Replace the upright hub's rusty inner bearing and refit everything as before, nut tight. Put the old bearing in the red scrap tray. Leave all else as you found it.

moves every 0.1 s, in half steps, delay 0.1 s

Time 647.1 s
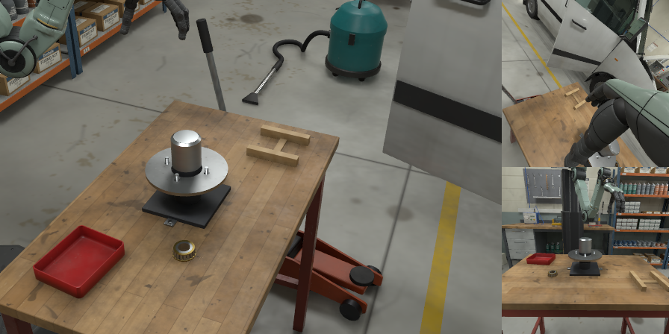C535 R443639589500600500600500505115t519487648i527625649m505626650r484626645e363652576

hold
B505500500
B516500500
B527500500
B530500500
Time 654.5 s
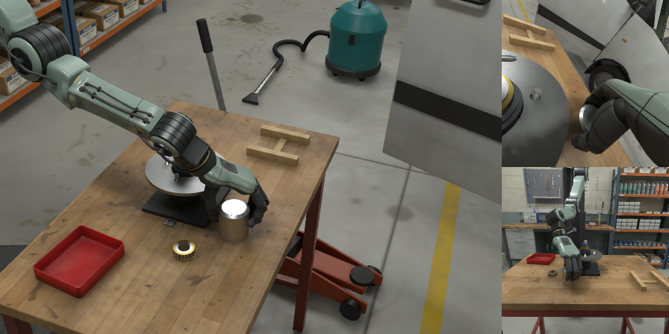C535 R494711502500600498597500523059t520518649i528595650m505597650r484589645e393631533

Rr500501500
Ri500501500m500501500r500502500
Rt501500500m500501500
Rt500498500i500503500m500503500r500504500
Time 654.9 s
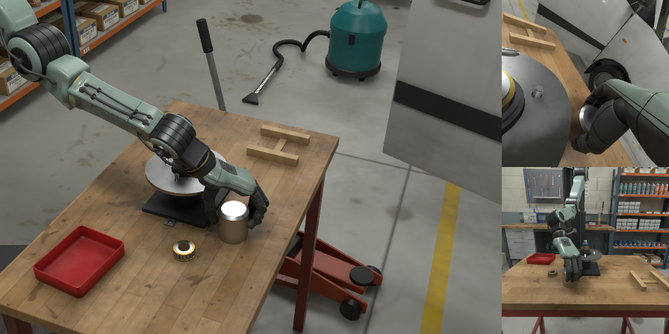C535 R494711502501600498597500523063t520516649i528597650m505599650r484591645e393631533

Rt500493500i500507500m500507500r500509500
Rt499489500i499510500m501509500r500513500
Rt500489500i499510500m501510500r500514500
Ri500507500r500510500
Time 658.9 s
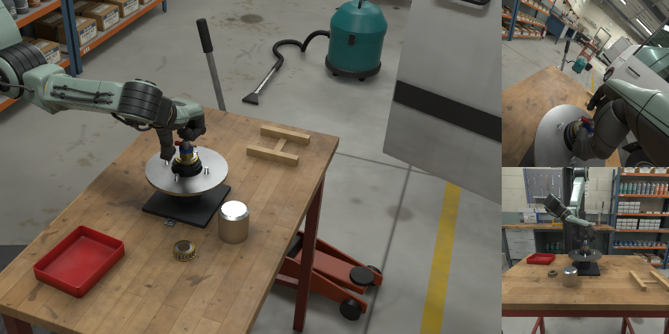C535 R463685531508598519542479588025t522527629i522589630m508552590r487549580e379644537

Rt500499500i501495500
Ri501495500
Rt500504500i500495500
Ri500495500
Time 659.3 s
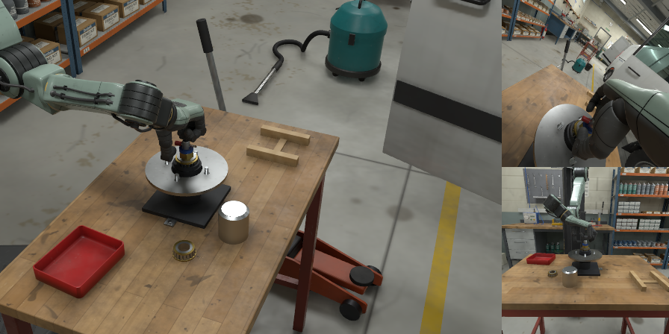C535 R463685531508598519543479588022t522527629i523583630m508552590r487549580e379644537

Rt500504500i500495500
Rt500503500i500495500
Ri500495500
Rt500503500i501495500
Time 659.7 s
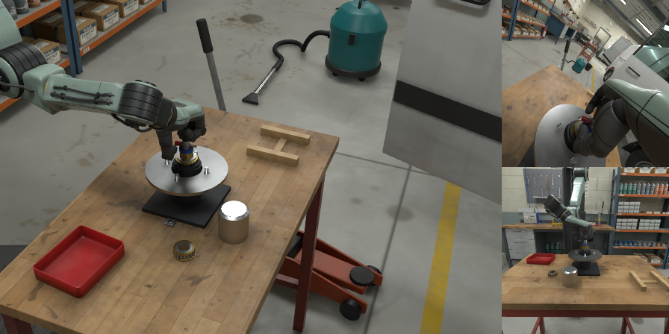C535 R463685531508598519543479588014t522532629i523578631m508552590r487549580e379644537

Rt500503500i501495500
Rt500504500i501495500
Rt500504500i500495500
Rt500504500i500495500
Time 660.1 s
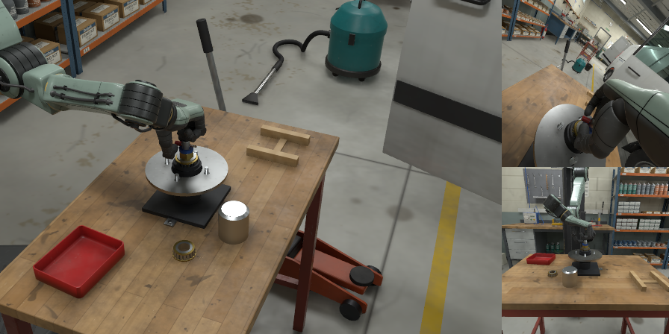C535 R463685531508598519543479588007t522536629i524572631m508552590r487549580e379644537

Rt500503500i500495500
Rt500503500i501495500
Rt500503500i501495500
Rt500504500i501495500
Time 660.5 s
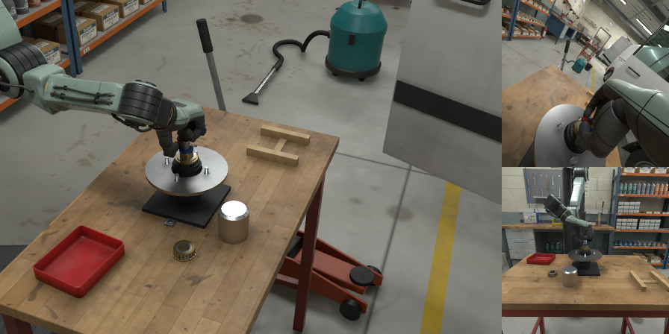C535 R463685531508598519543479588001t522539629i525566631m508552590r487549580e379644537

R493500502t500500499i500499499
R479500507t500503498i500497497m500500498r500500499
R463500515t501506497i501494496m500499496r500500496
R450494522t501507497i501493496
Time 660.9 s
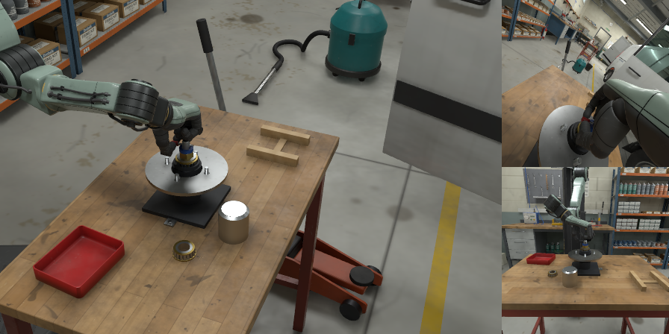C535 R459685533508598519543479588000t522540628i525565630m508552588r487549579e375647539

R460490532500504500500t501507497i501494497m500500496r500500496
R514488541499516502500t501508497i501493497m500500496r500500497
R567490547498530506500m500500496r500500497
R593500547497536508500m500500496r500500497
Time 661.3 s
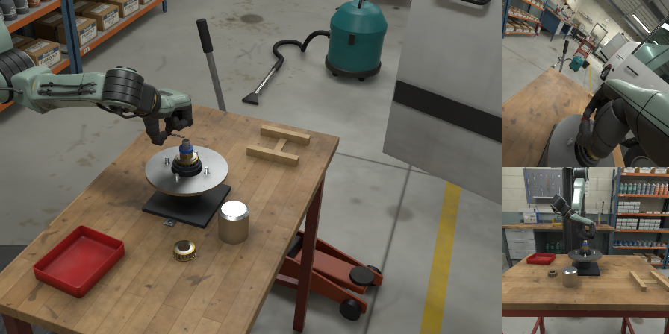C535 R461683541508598517553481582000t522541628i525564630m508552583r487549574e371651545

R597512545496540505500m500500496r500501497
R593524544495542504500
R586534546493542502500m500500497r500501497
R576548549494542501500
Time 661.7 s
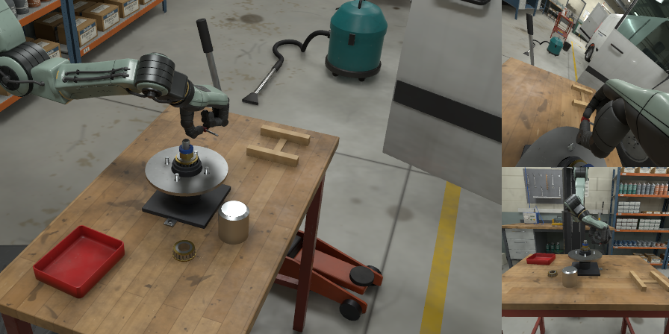C535 R481688551507599511576487563000t522541628i525564631m508552579r487550571e377649551

R568564550494542501500m500501498r500501497
R553578549493542502500
R537586544493542502500
R520592536494536501500m500501499r500501499
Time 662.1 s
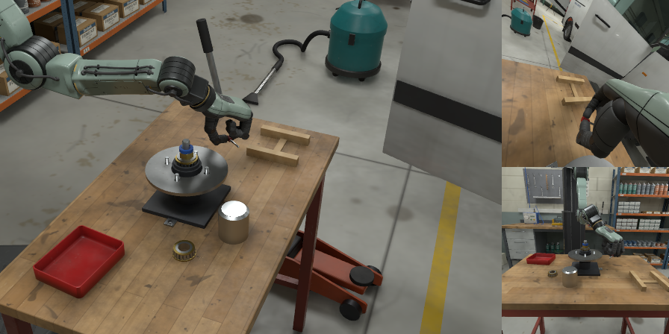C535 R493704561506600505593493537000t522541628i525564631m508553577r487551568e379650560

R508588526496526499500
R502572514498514499500
R501552506
R500538500
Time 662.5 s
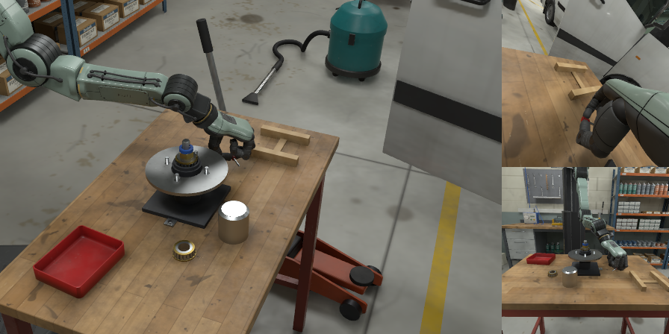C535 R494719565506600503597493525000t522541628i525564631m508554576r487552567e378650563

R498528499498500499500
hold
hold
R500502500i501494497
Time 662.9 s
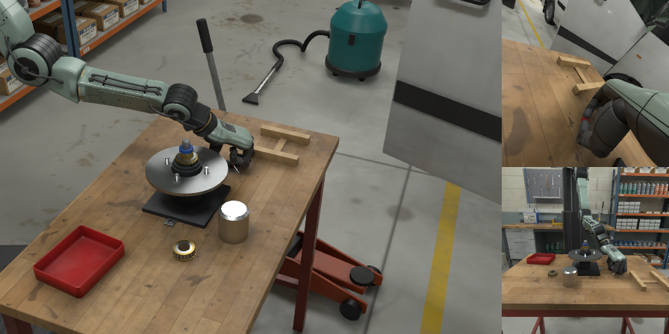C535 R494723565507600502597493525000t522541628i525564631m508554576r487552567e379650563

Rt500503499i500497499
Rt500499500i500500499
R500498500i500501500
R499486502t500499500
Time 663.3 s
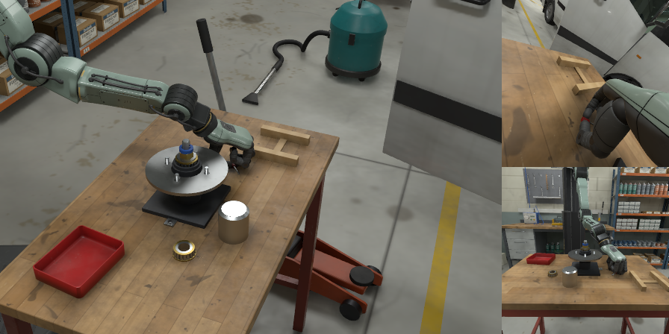C535 R494723565507600502597493525001t522539629i525565631m508554576r487552567e379650563

R500470500i500501500
R497450498t500498500i500502500
R495432494t500494499i499507499m500499502r500499502
R493418489t500492500i498512499m500499507r500498506
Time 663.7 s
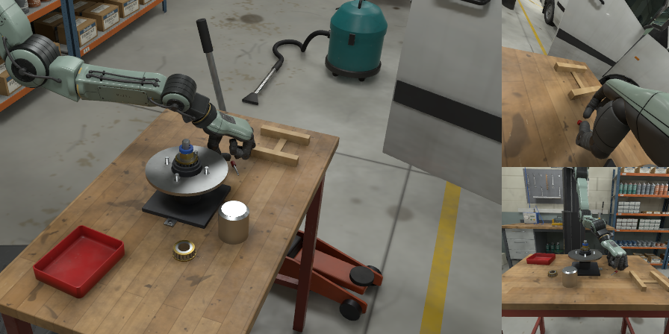C535 R493713564507600502596493525005t522537628i525568631m508553576r487551567e376651563

R491410485t500493501i498511500r500497509
R489416484t500497500m500500507r500498508
R490430487t500501500m500500507r500499506
R493460492i500501500m500500506r500500504
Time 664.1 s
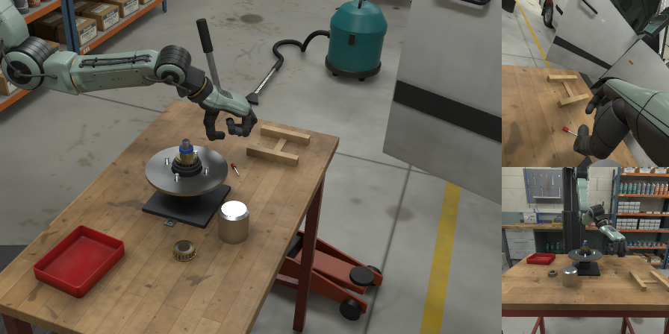C535 R491697561507600502596492525016t522531629i523579631m508553584r487548576e375652562

R498486496t500502500
hold
Rm500500501
hold
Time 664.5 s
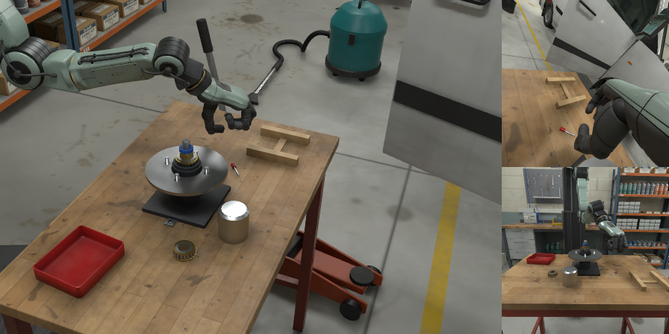C535 R491693561507600502597493525014t522533628i523580631m508552589r487548579e375652562

Rt501497505i499505507m500500505
Rt501485515i500519517m499506526
Rt499468520i503534519m498526549
Rt501460513i505536510m498564552
Rt499470504i506521502m497566533
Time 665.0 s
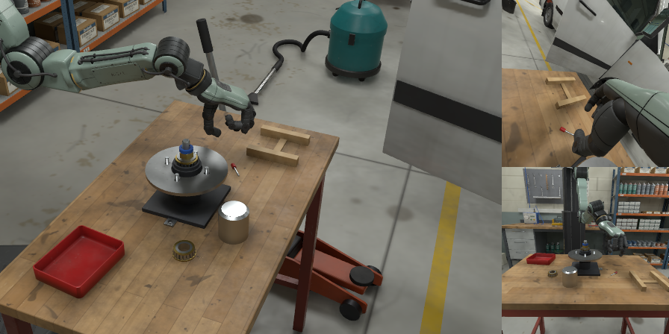C535 R491693561507600502597493525057t522511647i524608650m505565629r487548579e375652562

Rt498485499i506510499m503543510
Rt497494499i504505499m503519500
hold
hold
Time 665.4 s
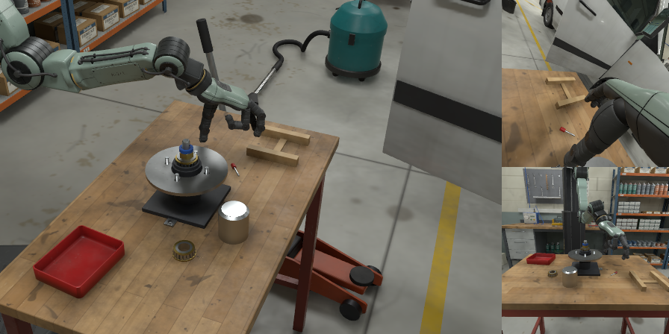C535 R491693561507600502597493525115t520488648i531624650m508623650r487548579e375652562

hold
R492468491500518500500t500507501i500499500m500496500
R483438479500536503500t500511501i500496499m500493500
R471430462502552504500t500513501i500493499m500490500
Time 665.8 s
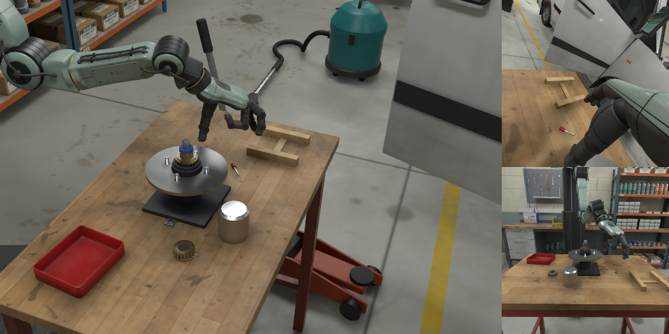C535 R490689559507600502598493516111t520491648i530619651m508623650r487548579e374653563

R458434447501566506500t499512500i500493499m500489500
R451442436501574506500t499511500i500492499m500489500
R450450431501574506500t500511500i500491500m500489500
R445460427499574507500t500511500i500490500m500489500
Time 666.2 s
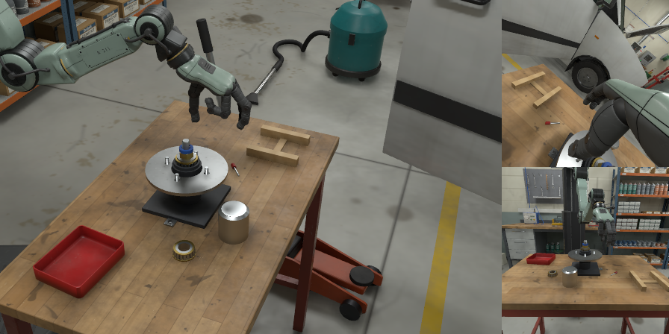C535 R480675547504600501594496467085t519506649i530610650m508610650r487548579e370654564

R443472426499572507500t500511500i500490500m500489500
R447502431501558506500t500510500i500489500m500489500
R457532441499542504500t500509500i500489500m500489500
R474554465498524503500t500507500i500489500m500490500
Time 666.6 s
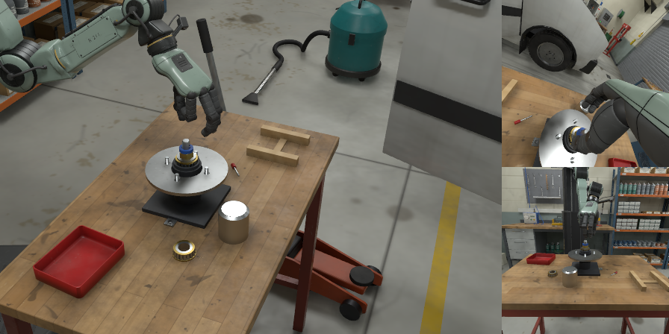C535 R469672532501600501569500427058t519519649i530597650m508596650r487548579e368655563

R493562489i500497500m500497500r500500499
R500554500499500502500t500498500r500500501
R499538502t500499500i500498500m500498500
R497520500t500503500i500495500m500495500r500500501
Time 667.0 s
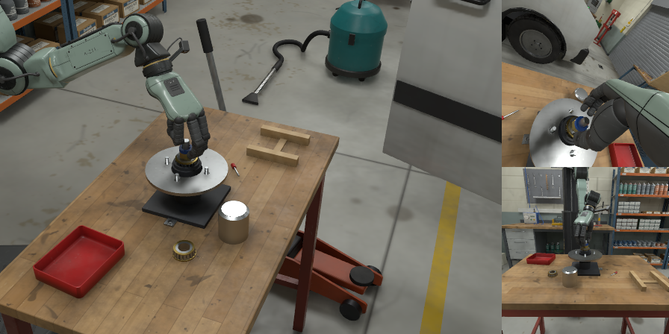C535 R467684529500600500564500423049t519523649i530591650m508591650r487548580e364657564

hold
Rt500505500i500495500m500495500
R502500501t500505500i500495500m500495500
Ri500495500m500495500
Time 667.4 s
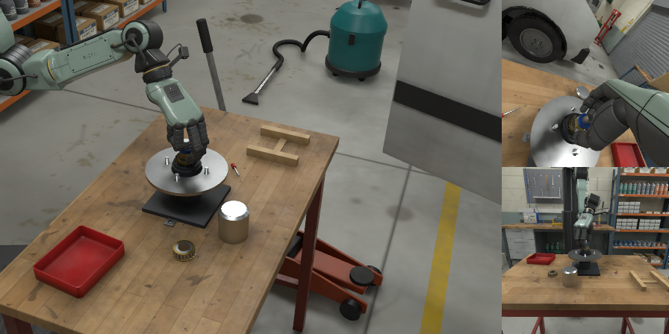C535 R466685529500600500564500423039t519527649i530585650m508584650r487548580e364657564

Rt500504500i500495500m500495500
Rt500505500i500495500m500495500
Rt500505500i500495500m500495500
Rt500505500i500495500m501500500
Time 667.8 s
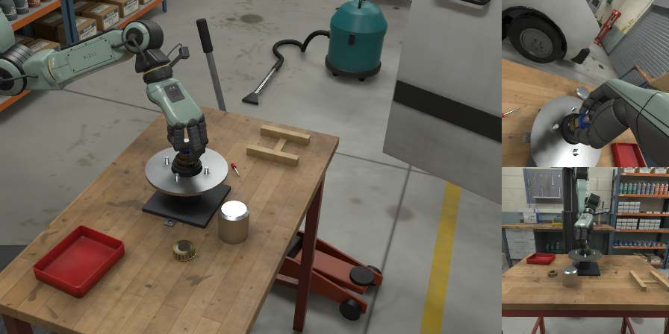C535 R467685529500600500564500423028t520532649i530579650m508579650r487548580e364657564

Rt501510497i500495498m500495498r500500498
R500500500500496500500t502523492i499489496m499489495r500500496
R500500500500480500500t504534487i498484494m499483493
R500498500500460500500r500500496
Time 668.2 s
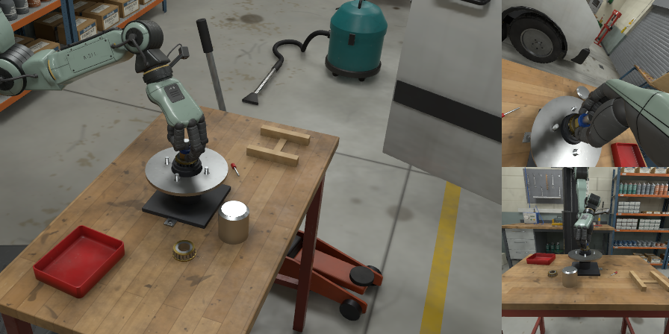C535 R467686529500600500566500425024t520534648i531577649m508577649r487549577e363657564

R500498497500444500500t503533488i497484495m499483493r500500497
R500498497500436500500r500500497
R500498497500434500500r500500497
R501498498501432498500t496531488m501486494r500501497
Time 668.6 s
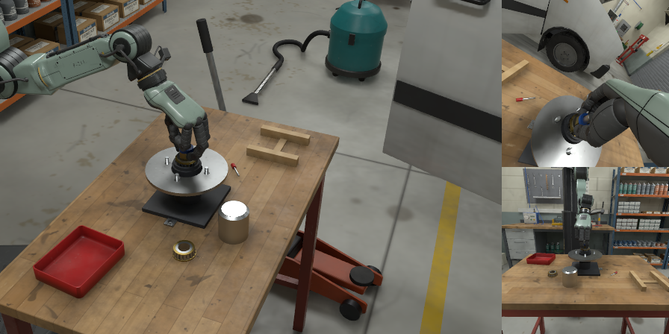C535 R467686530499600500589500454020t525536648i530575649m507575649r487549574e360658561

R501498498501434498500
R501498498501438498500t491530488r500501497
R501498498501454498500t489531488r500501497
R501498498500478500500
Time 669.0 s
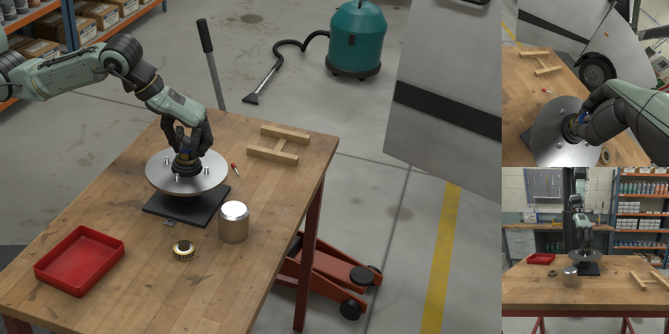C535 R467686530500600500600500504019t529537648i530575649m508574649r487550570e362657555

hold
Rt492531487i498487495r500502499
hold
hold
